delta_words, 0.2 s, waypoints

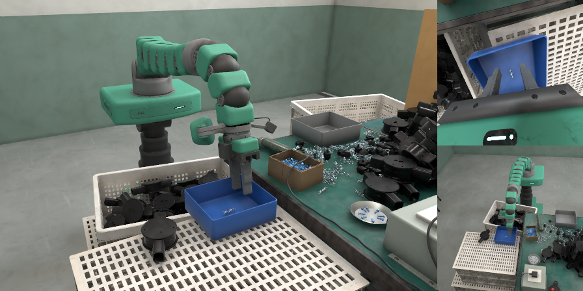R 54 446 783, 10 98 -19, 46 -22 -86, 40. Camera 473, 0 40 92, 100 0 0

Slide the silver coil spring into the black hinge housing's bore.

R left 4 down 7 near 3 tipaway 0 close 25
